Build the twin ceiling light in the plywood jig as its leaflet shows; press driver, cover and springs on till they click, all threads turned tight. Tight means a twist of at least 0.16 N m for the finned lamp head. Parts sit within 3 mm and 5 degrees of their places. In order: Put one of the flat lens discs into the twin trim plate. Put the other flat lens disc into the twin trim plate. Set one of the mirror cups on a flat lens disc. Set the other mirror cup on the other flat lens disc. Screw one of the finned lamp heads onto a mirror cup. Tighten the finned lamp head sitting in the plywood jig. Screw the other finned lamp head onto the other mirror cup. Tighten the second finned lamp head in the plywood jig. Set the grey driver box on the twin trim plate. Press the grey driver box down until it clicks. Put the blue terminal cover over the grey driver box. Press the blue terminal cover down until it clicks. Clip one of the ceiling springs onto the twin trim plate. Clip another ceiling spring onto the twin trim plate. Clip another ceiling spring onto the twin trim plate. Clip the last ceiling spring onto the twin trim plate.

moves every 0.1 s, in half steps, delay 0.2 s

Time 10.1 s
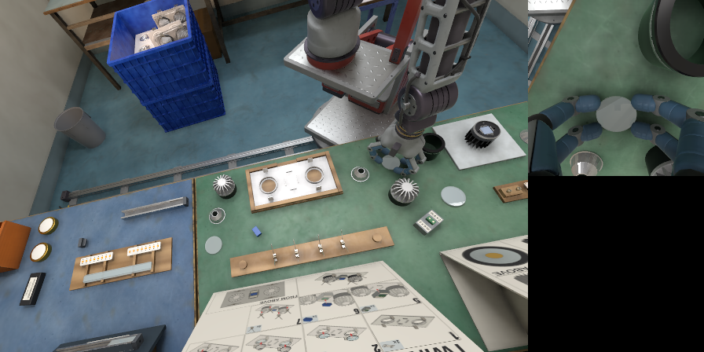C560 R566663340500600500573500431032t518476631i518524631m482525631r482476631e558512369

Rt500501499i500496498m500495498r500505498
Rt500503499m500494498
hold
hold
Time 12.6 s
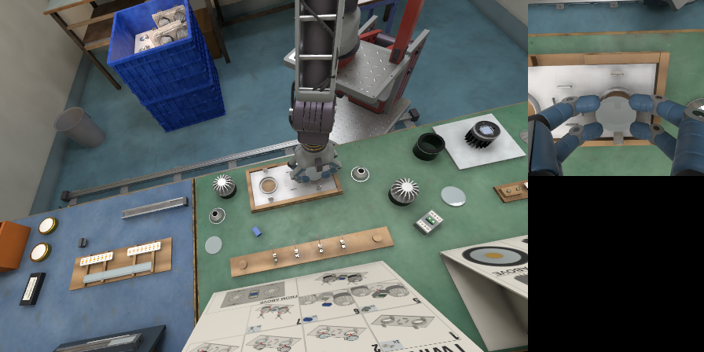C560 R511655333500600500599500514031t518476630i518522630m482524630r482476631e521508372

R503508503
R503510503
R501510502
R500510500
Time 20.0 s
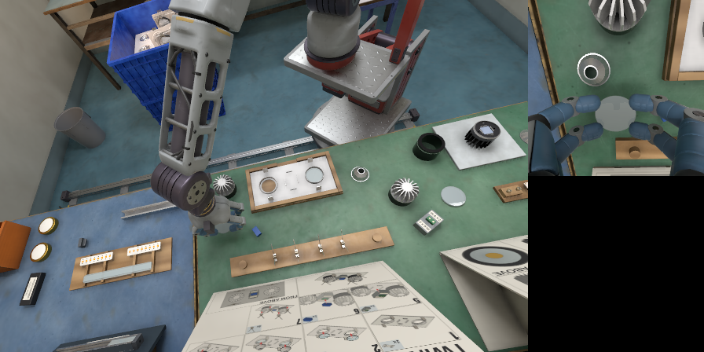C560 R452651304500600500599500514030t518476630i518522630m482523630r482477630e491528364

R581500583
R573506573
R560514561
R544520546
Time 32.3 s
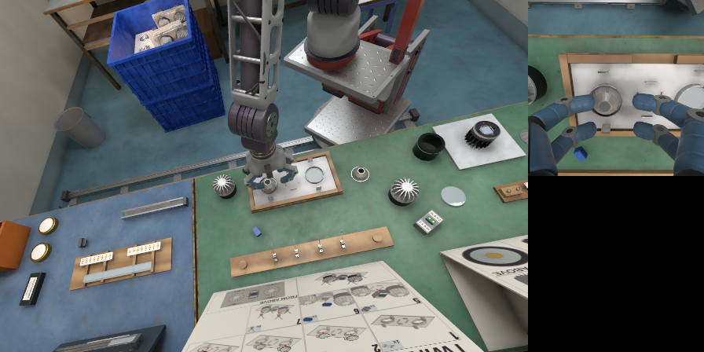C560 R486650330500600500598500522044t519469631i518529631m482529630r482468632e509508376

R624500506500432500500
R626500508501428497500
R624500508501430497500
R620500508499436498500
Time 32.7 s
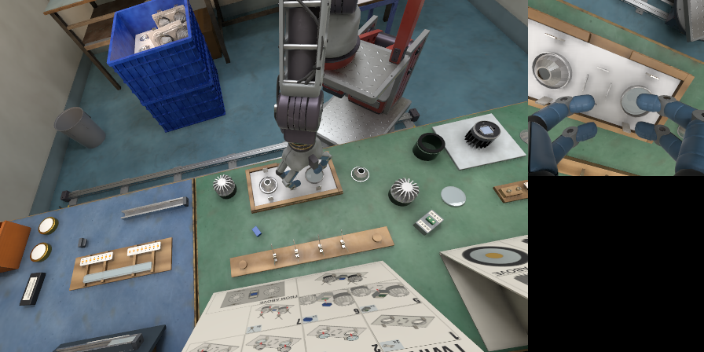C560 R510649331499600500578501562045t519469631i518530631m482530630r482469631e524505376

R606504506499448498500
R589508504502462499500
R567514503502476499500
R548516502499488498500
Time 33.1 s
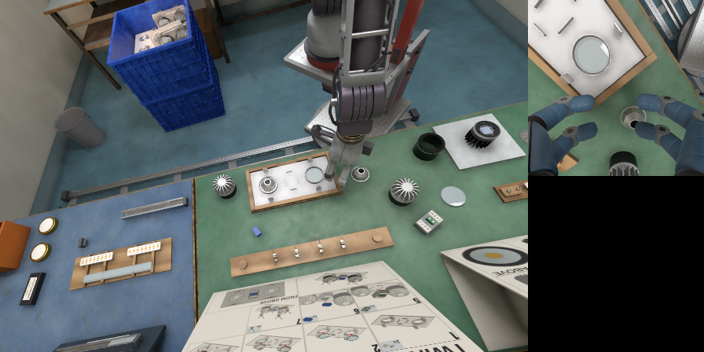C560 R534650332499600500545500589045t519469631i518531631m482530630r482469631e537504375

R524512502
hold
R500500500
hold
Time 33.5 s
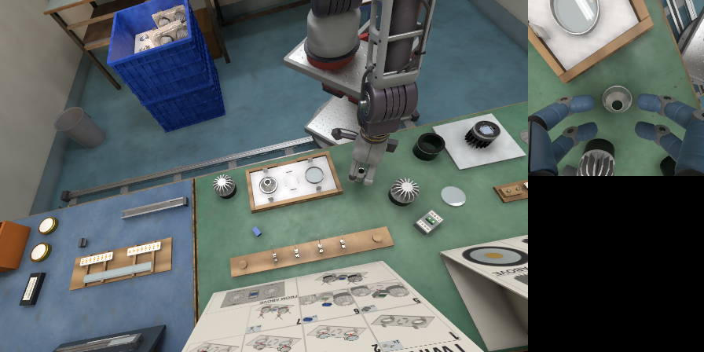C560 R543652333500600500537500593045t519469631i518531631m482530630r482469631e541505374

R500502500
R500516500
R503532501
R503542501
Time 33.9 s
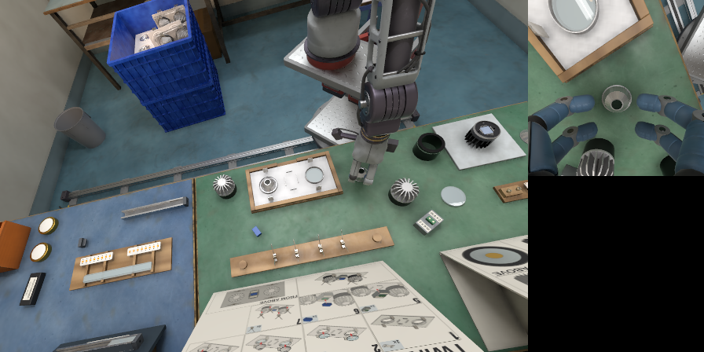C560 R543653333500600500537500593045t519469631i518531631m482530630r482469631e541506373

R502542499
R500534500
R501522502
R500510500
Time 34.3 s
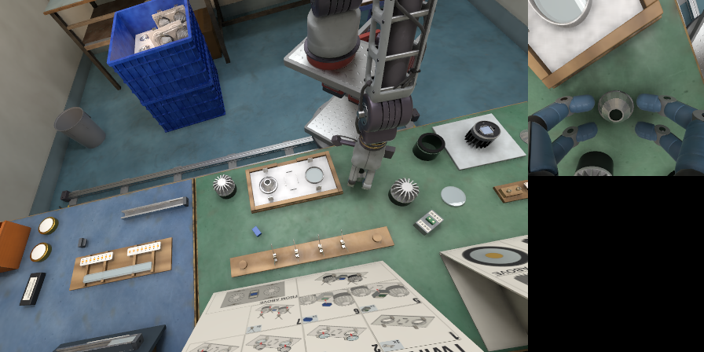C560 R543661333500600500537500593045t519469631i518531631m482530630r482469631e542512366

R500504500
hold
hold
Rt500505499i500497500m500497500r500503500
Rt500506500i500495500m500495500r500505500
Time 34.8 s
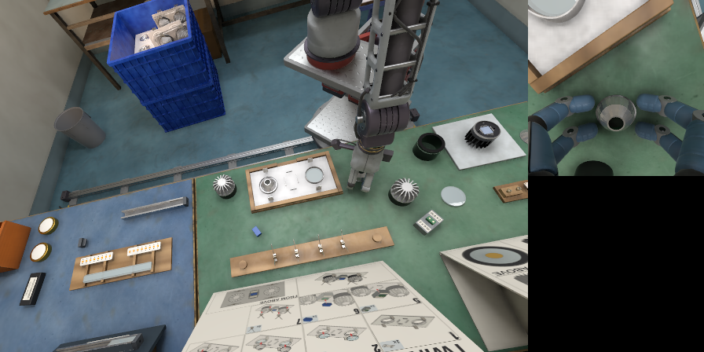C560 R543663333500600500538500593045t519469631i518531630m482530630r482470630e542512365

R500500500
Rt500503500i500495500m500496500r500505500
Rt500502500i500495500m500496500r500505500
Ri500495500m500496500r500505500
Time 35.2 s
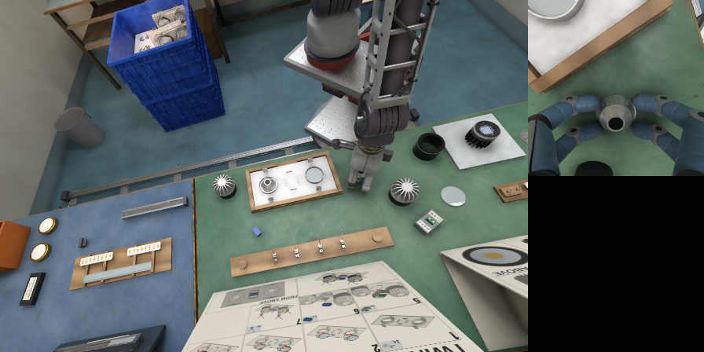C560 R543663333500600500538500593035t519475631i518526630m482525630r482474630e542512365

Rt500497500i500498500m500500501r500502500
Rt500500499i500497499m500497499r500503499
Rt500502499i500495498m500495498r500505498
Rt500504499i500494498m500494498r500506498
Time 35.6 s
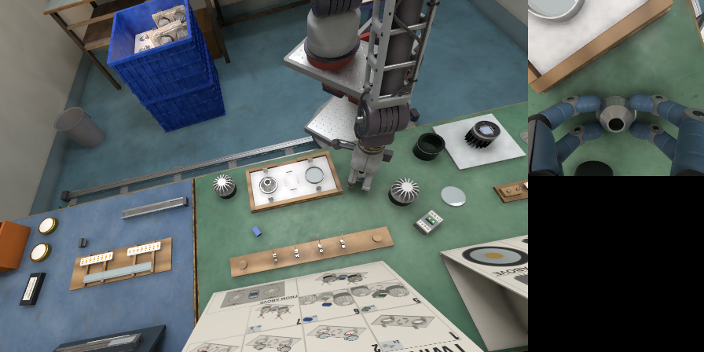C560 R543663333500600500537500593032t519475630i518523631m482523631r482477631e542512365

Rt500504499i500494498
Rr500507498
R498494501
R492480501
R478468499500514500500m500494498
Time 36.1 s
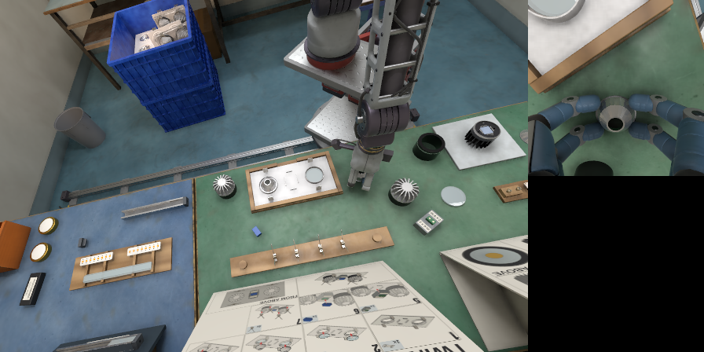C560 R543663333500600500537500593030t519476630i518522630m482522630r482477631e542512365

R460458500500536500500
R445460501500556500500
R437468502500568500500
R433482503501574502500
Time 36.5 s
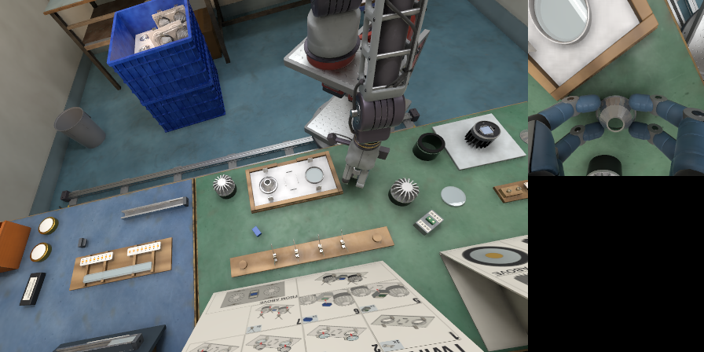C560 R537656333500600500553500585030t519476630i518522630m482522630r482478631e536507372

R430490502501576502500
R432500501500572500500
R432506501500564500500
R443512501500548500500
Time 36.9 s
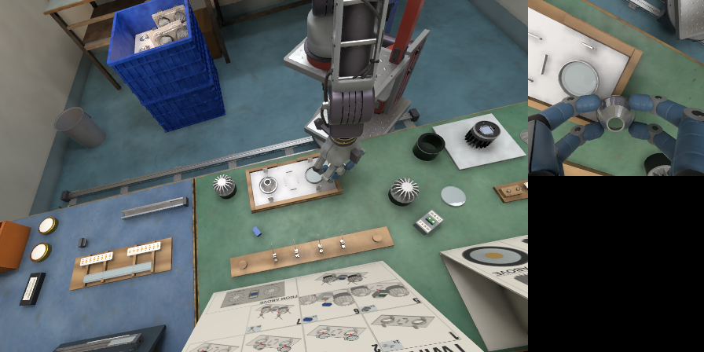C560 R523652333500600500590500544030t519476631i518522630m482522630r482478631e527505374

R458514502501528502500
R475512501501514502500
R489506500
hold
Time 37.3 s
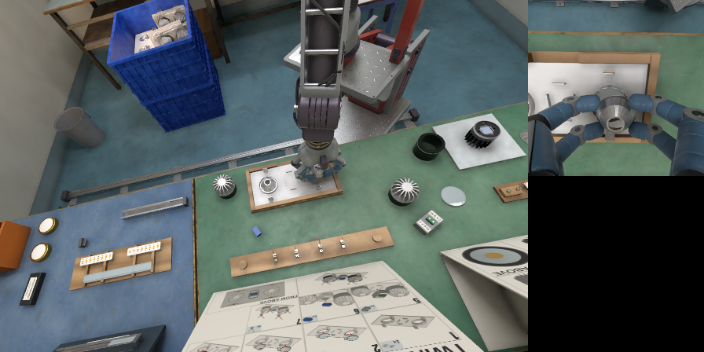C560 R512655334500600500599500515030t519476631i518522630m482522630r482478631e521507373

hold
R501508502
R503516501
R502516499
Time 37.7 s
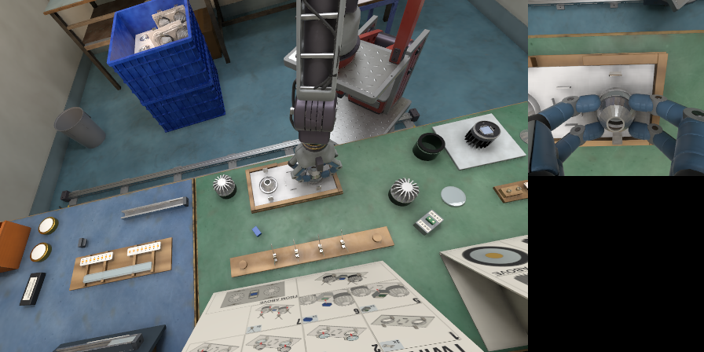C560 R511656334500600500599500514030t519476631i518522630m482522630r482478631e521508372

R500510500
R500506500
hold
R500502500
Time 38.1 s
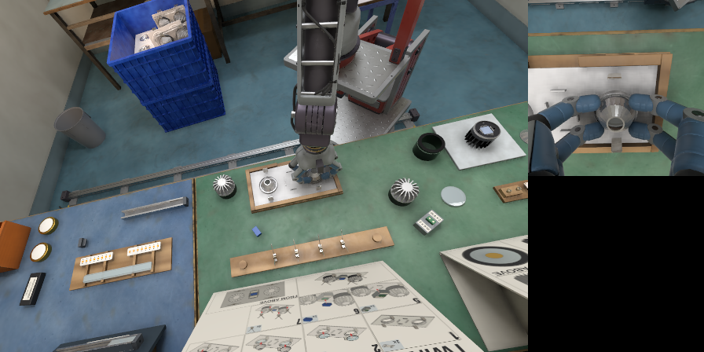C560 R511658334500600500599500514030t519476630i518522631m482522630r482478631e521509370

hold
Rr500506498
Rt500501500i500498499m500498499r500503499
Rt500496501i500504500m500504500r500496500
Rt500493500i500509500m500509500r500491500
Rt500493500i500510500m500510500r500490500
Rt500493501i500509500r500491500
Rt500497500i500505500r500494500
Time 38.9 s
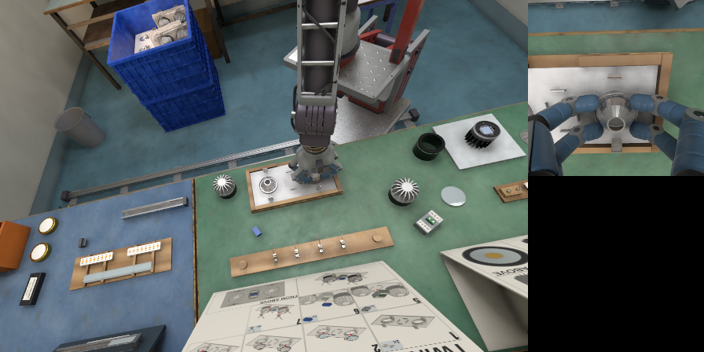C560 R511658334500600500599500514039t519472631i518526630m482527630r482474630e521509370

Rt500499500i500501500m500501500r500499500
R500498500
R500488500t500501500
R501476497i500499500r500501500
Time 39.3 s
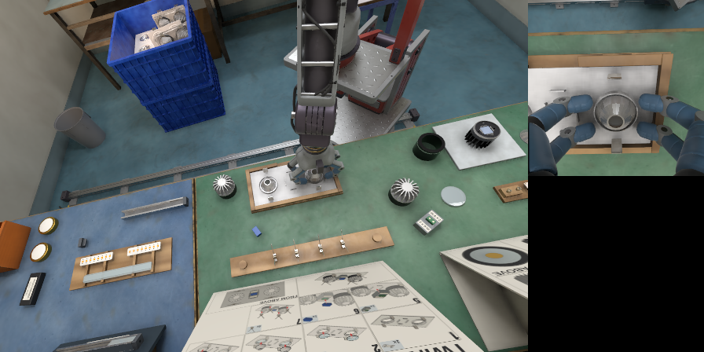C560 R511658334500600500599500514049t519468631i518533630m482532630r482467630e521509370

R504464494
R509456490
R510454488
R509462488
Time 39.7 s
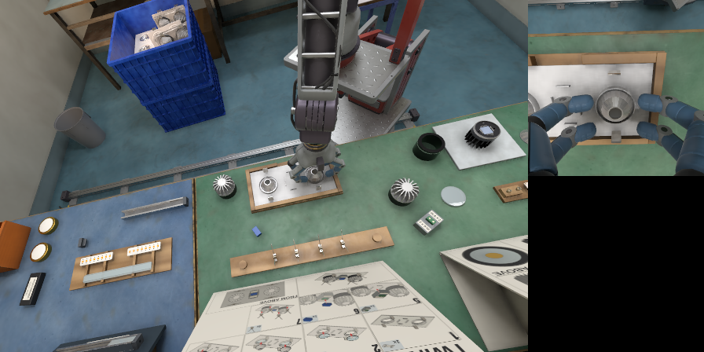C560 R512652333500600500599500514048t519468631i518532630m482532630r482468630e523505375

R504478492
hold
R500500500
hold
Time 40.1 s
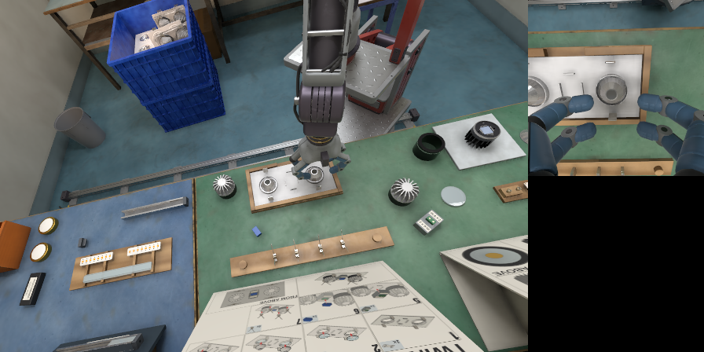C560 R513646331500600500599500514047t519468631i518532630m482532630r482468630e524503378

Rm500500501
Rt500496505i500505506m500504506r500495506
Rt500484513i500518514m500517514r500482514
Rt500468516i500533516m500532516r500468516
Rt500466511i500535510m500535510r500465510
Rt500475503
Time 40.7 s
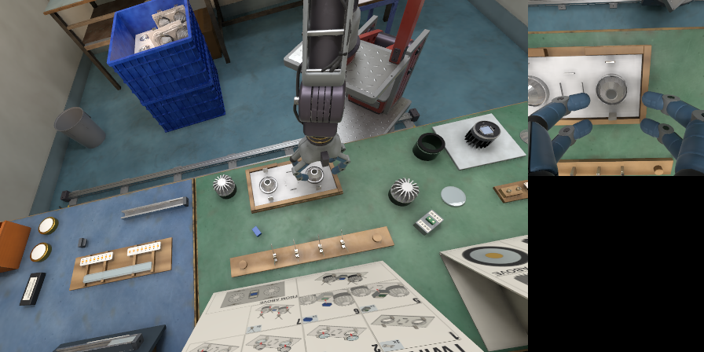C560 R513646331500600500599500514081t519452644i518549644m482549644r482451644e524503378

Rt500487499i500511499m500511499r500489499
Ri500503500
Rr500499500
R502498499t500504500i500498500m500498500r500502500
R509492497500498500500t500509500i500494500m500494500r500506500
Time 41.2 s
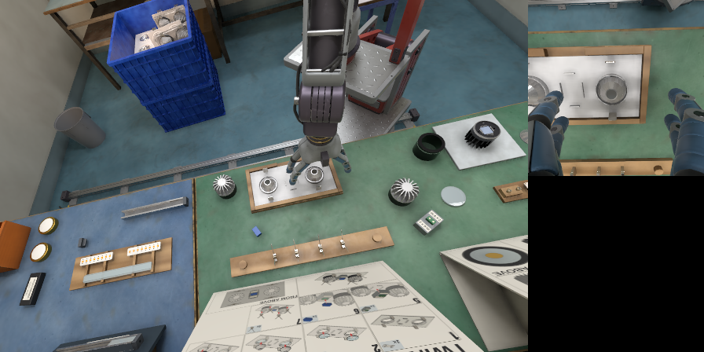C560 R513646331500600500599500514126t519426647i518574647m482573646r482427646e524503378

R519484493t500511500i500491500m500491500r500509500
R531478491500496500500t500510500i500490500m500490500r500510500
R540476488500492500500t500508500i500489500m500490500r500510500
R551476483500488500500t500506500i500489500m500489500r500511500
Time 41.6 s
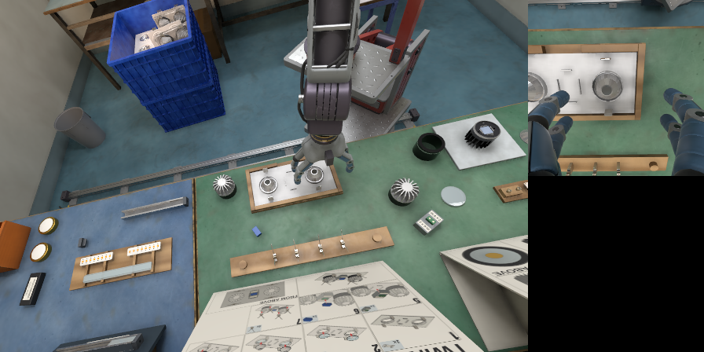C560 R517643330500600500599500516111t519437647i518565647m482564647r482436647e527501380

R560478478500486500500t500505500i500489500m500489500r500511500
R570486477500484500500t500505500i500489500m500488500r500512500
R576494475499480498500t500506500i500489500m500489500r500512500
R580498475499478498500t500507500i500489500m500488500r500512500
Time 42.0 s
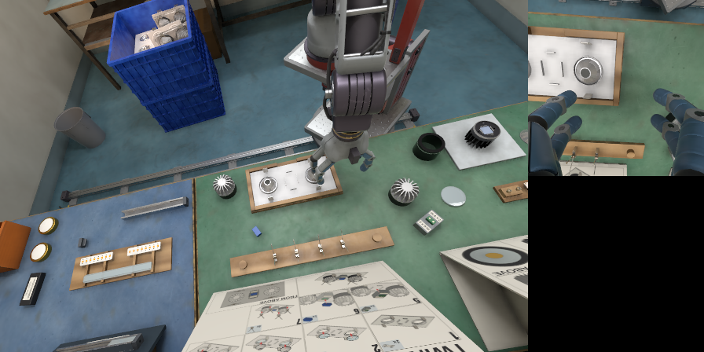C560 R530638326499600500597501526091t519445647i518551647m482551647r482449647e534500381

R580500475500480500500t500508500i500490500m500495500r500505500
R578500474500480500500t500508500i500496500m500495500r500505500
R574500475501482497500t500508500i500496500m500496500r500504500
R568502477501484497500t500499500i500499500m500499500r500501500
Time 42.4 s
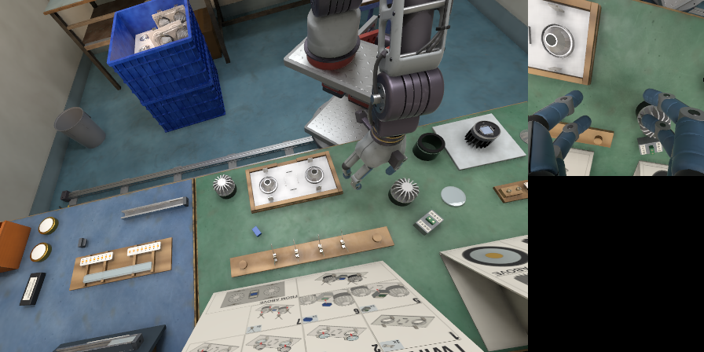C560 R547638320499600500592501540070t519454647i518540647m482542647r482458647e542502378

R561504480500488500500t500507499i500484497m500484498r500516498
R552506485500490500500t500501500i500499500m500499500r500501500
R544510486499492498500t500505500
R532512488m500506501
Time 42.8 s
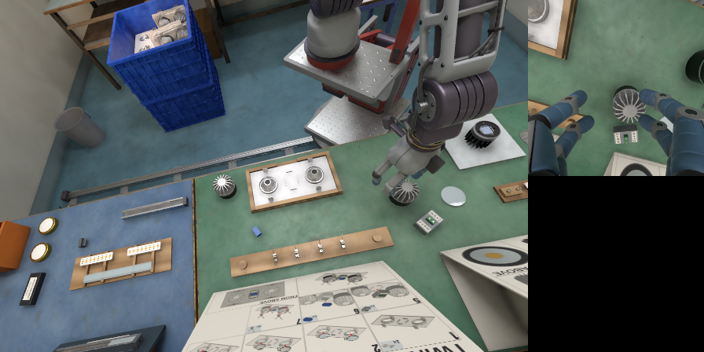C560 R560639316499600500587500549056t519460647i518531646m482532646r482468646e549505375

R524512491i500503500r500497500
R514508497
hold
hold
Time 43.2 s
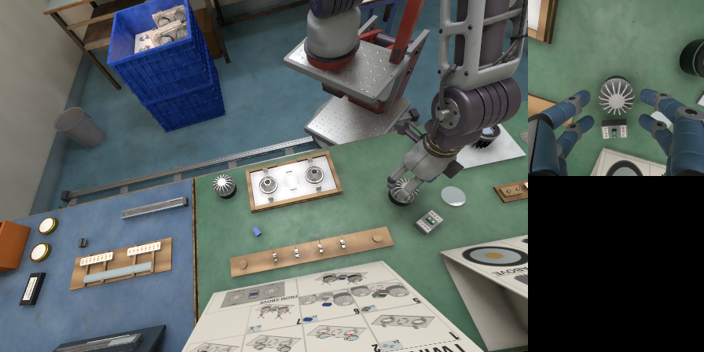C560 R566641314500600500586500551060t519461647i518538647m482538647r482462647e552507373

hold
R498516501
R498532501
R500540500
R500538500
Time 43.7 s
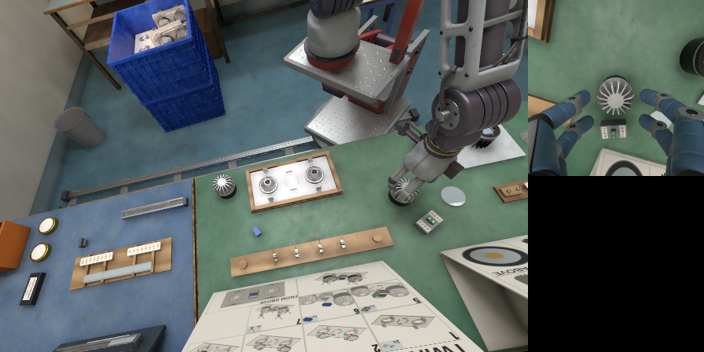C560 R566643314500600500586500551061t519461647i518538647m482538647r482462647e552509371

R500534500
R500524500
R500514500
hold
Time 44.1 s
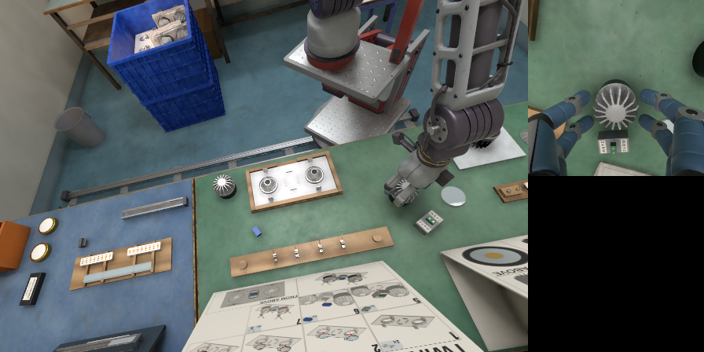C560 R566651314500600500586500551060t519461647i518538647m482538647r482462647e553512367

hold
hold
Rt500504500i500496500m500496500r500503500
R499500503t500507500i500493500m500493500r500507500
Rt500510500i500490500m500490500r500510500
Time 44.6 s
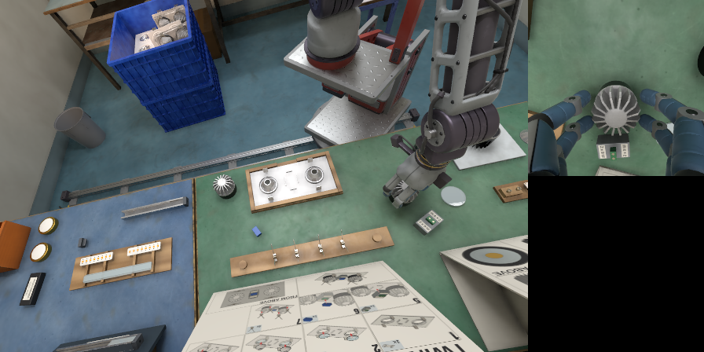C560 R565652314500600500586500551059t519462647i518537647m482537647r482462646e553513366

Rt500511500i500489500m500489500r500512500
Rt500504499i500495499m500495499r500505499
Rt500515495i500478493m500476492r500523493
Rt500527488i500461482m500459481r500540482
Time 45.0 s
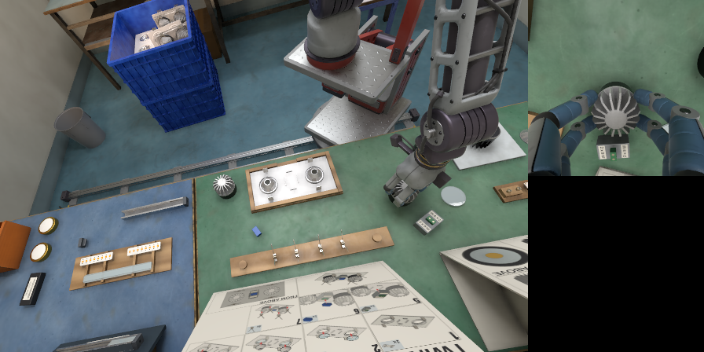C560 R565652314500600500586500551043t519471647i518530647m482531647r482469647e553513367

Rt500533485i500454476m500452474r500548475
R496492501t499526487i500463480
R486478503500498500500t499521491i500470486m500459481r500541481
R471464508500496500500i500469485
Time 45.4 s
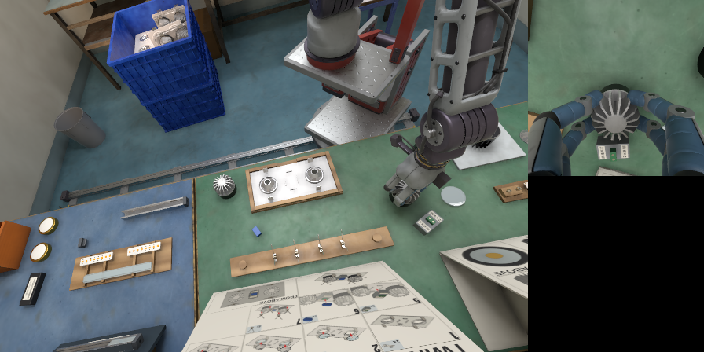C560 R565652314500600500586500551028t519477644i518521644m482529646r482470646e553512367

R453452517500492500500t500524489i500465482m500455476r500545477
R432450525500486500500t500525488i500464481m500453475r500547476
R415458529500480500500
R402472534500476500500
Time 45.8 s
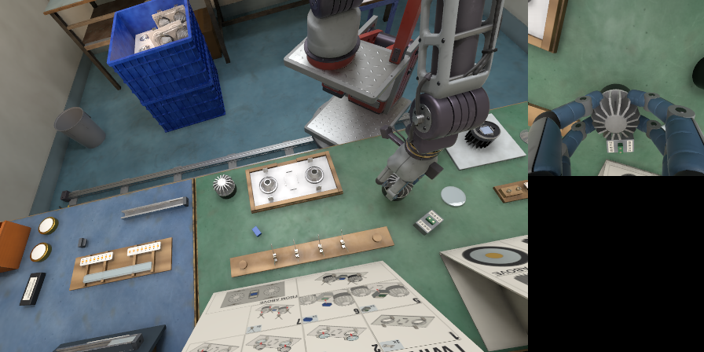C560 R555643318500600500583500556028t518478644i518521644m482529646r482470646e547505374

R390486538501474502500
R386496539501474502500
R391498540500476500500
R402500535500480500500
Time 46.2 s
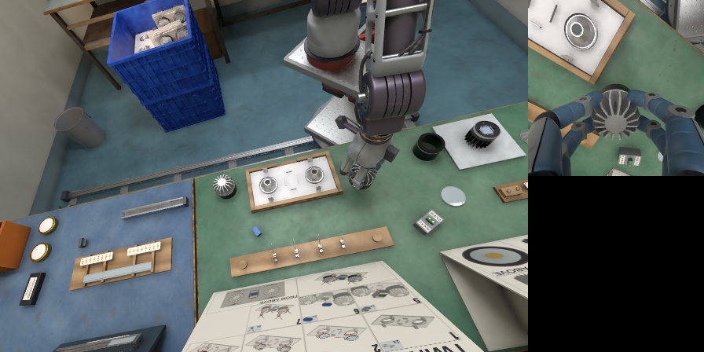C560 R533639326500600500571500570028t518478644i518521644m482529646r482470646e535500381

R417506530501484502500
R436512523501490502500
R455514516
R471512508501498502500
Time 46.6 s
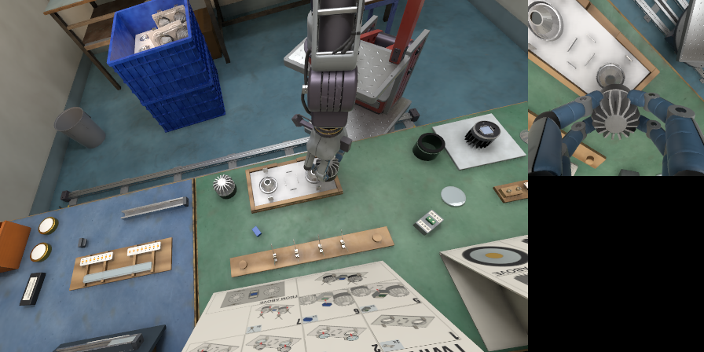C560 R515640333501600500562500578028t518478644i518521644m482529646r482470646e525500383

hold
hold
hold
R497510503497500497500
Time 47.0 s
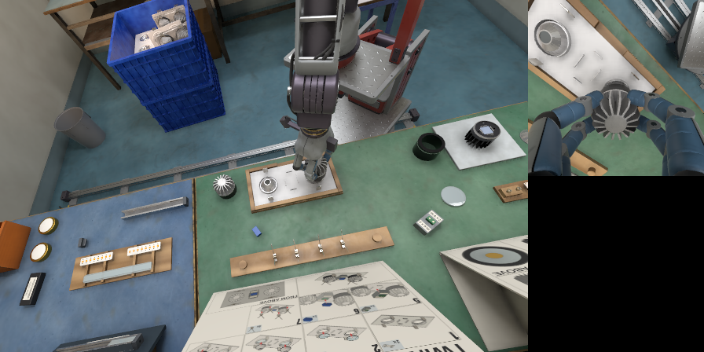C560 R511642334500600500561500579028t518478644i518521644m482529646r482470646e523500382

R495520508496500495500
R494526506497500497500
R499524503
R500520500
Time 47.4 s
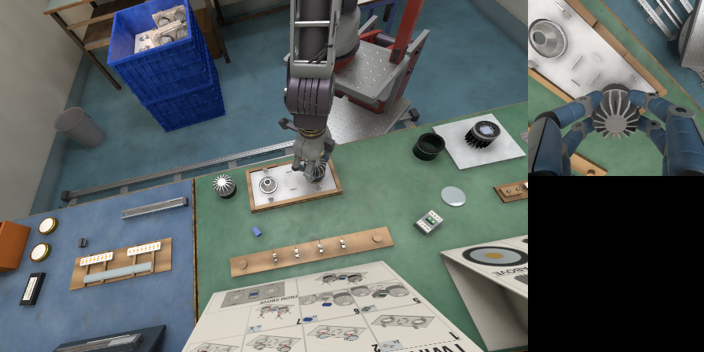C560 R510646335502600498561500579028t518478644i518521644m482529646r482470646e521502381

R500516500
hold
hold
hold
